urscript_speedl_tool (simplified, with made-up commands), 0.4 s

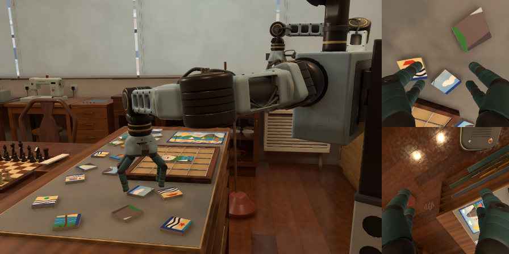R 380 132 1460, 0 100 0, -64 0 -77, 112, tips 19 -66 131, 19 66 131, -19 66 131, -19 -66 131. L -134 334 811, 0 100 1, -96 0 -27, 76, tips 19 46 131, 19 -46 131, -19 -45 131, -19 46 131. Base. Camera 397, 0 22 97, 100 2 0

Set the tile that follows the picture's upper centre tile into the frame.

right: speedl(in_tool([0.000, 0.001, 0.000, 0.00, 0.00, 0.00]), a=5)
right: rq_move(0)
right: set_thumb([0.000, 0.000, 0.000])
right: set_index([0.000, 0.000, 0.000])
right: set_middle([0.000, 0.000, 0.000])
right: set_ring([0.000, 0.000, 0.000])
left: speedl(in_tool([0.118, 0.108, 0.014, 0.00, 0.00, -1.06]), a=5)
left: rq_move(81)
left: set_thumb([0.000, 0.000, 0.000])
left: set_index([0.000, 0.000, 0.000])
left: set_middle([0.000, 0.000, 0.000])
left: set_ring([0.000, 0.000, 0.000])
set_base([0.000, 0.000, 0.000])
